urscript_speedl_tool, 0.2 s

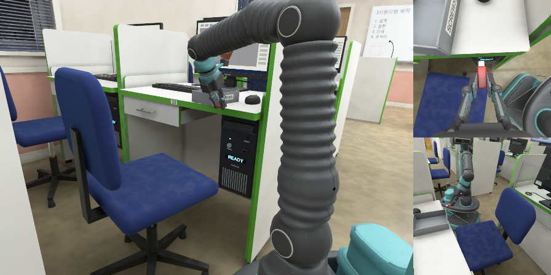R 56 177 917, 33 84 44, 80 0 -59, 18. Camera 954, 1 32 95, 100 -4 0

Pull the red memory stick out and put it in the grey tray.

speedl(in_tool([0.167, -0.114, -0.100, 0.00, -0.10, -0.01]), a=5)
rq_move(255)
